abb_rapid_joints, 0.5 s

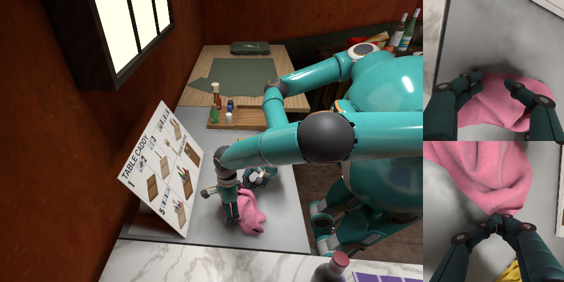R joints 87 12 -80 90 50 -94 113, 440 83 20, 39 -12 -91, 87 -26 41, 0, tips 0 -4 146, 12 4 147, -12 5 148. L joints 112 51 -124 88 -67 51 -23, 515 219 25, -2 3 -100, 35 -93 -4, 36, tips 0 27 146, 12 -26 146, -12 -26 147. Torso joints 463. Base. Camera 484 719 711, 11 -78 -61, -99 -11 -4
T_ROB_R: MoveAbsJ [87.2,12.1,-80.0,89.8,50.3,-93.8,113.0], vmax, fine, tool0;
T_ROB_R: g_MoveTo 0.0;
T_ROB_R: Set_thumb [0.0,-3.7,146.2];
T_ROB_R: Set_index [11.5,4.2,146.5];
T_ROB_R: Set_middle [-11.5,5.3,147.9];
T_ROB_L: MoveAbsJ [112.0,50.6,-124.4,87.8,-67.4,50.5,-23.2], vmax, fine, tool0;
T_ROB_L: g_MoveTo 36.1;
T_ROB_L: Set_thumb [0.0,27.2,145.8];
T_ROB_L: Set_index [11.5,-25.9,146.4];
T_ROB_L: Set_middle [-11.5,-26.2,146.5];
Set_torso [462.9];
Set_base [0.0,0.0,0.0];

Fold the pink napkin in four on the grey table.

T_ROB_R: Set_thumb [0.0,13.4,136.8];
T_ROB_R: Set_index [11.5,-7.1,141.1];
T_ROB_R: Set_middle [-11.5,-10.3,140.3];
T_ROB_L: MoveAbsJ [111.3,50.2,-124.5,87.4,-67.8,50.0,-22.9], vmax, fine, tool0;
T_ROB_L: g_MoveTo 36.3;
T_ROB_L: Set_thumb [0.0,27.3,145.8];
T_ROB_L: Set_index [11.5,-26.0,146.4];
T_ROB_L: Set_middle [-11.5,-26.3,146.5];
